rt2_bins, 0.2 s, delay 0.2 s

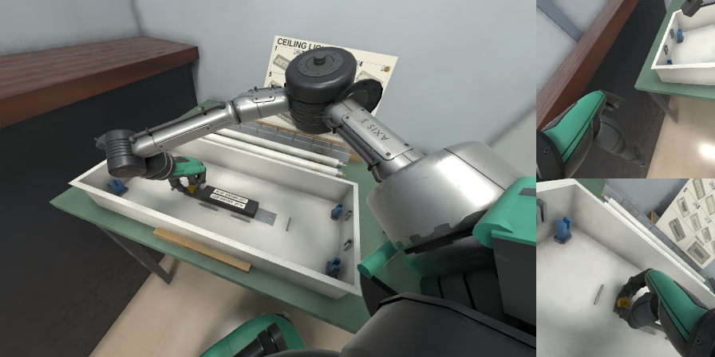R 537 -61 22, -1 0 -100, 54 -84 0, 15, tips 13 32 123, 23 61 124, 6 64 125, -10 40 60, -21 39 54. L 461 285 141, 0 0 -100, -100 0 0, 96, tips 15 12 123, 21 -106 124, 4 -106 125, -13 -107 122, -28 -104 102. Base. Head -32 37. Camera 152 -45 427, 56 -42 -72, -52 -85 10

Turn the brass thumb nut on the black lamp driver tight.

0 128 128 128 128 128 114 255 128 126 129 129 129 129 128 129 129 128 128 128 128 129 127 128 128 128 128 128 128 0 128 128 128 128 128 128 128 128 128 128 128 128 128 128 128 128 128 128 128 128
